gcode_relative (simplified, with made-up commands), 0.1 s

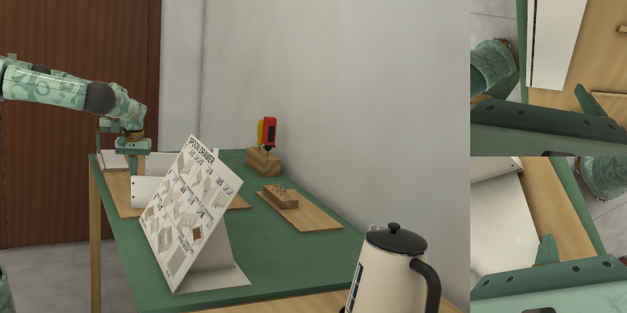R 539 -160 71, 2 -1 -100, -83 56 -2, 0. L 578 99 81, 1 -1 -100, 94 -35 1, 110. Base. Camera -136 -1708 644, 55 79 -28, 83 -56 7

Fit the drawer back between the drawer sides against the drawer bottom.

T2 G91 G1 X0.6 Y7.7 Z0.7 A0.3 B0.3 C1.3 S109.6
